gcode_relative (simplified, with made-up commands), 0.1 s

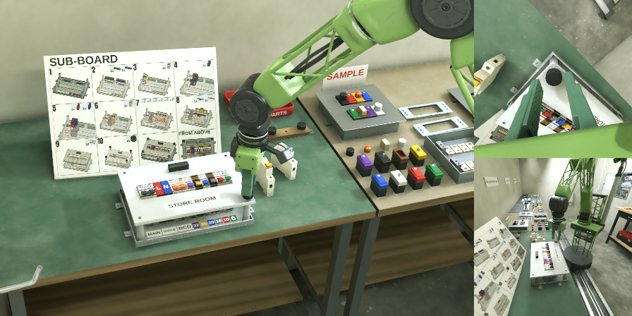R 787 107 100, 0 0 -100, -32 95 0, 32. Base. Camera 176 1213 1165, 40 -68 -61, -84 -54 5

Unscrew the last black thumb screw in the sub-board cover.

G91 G1 X-0.1 Y0.2 Z-6.1
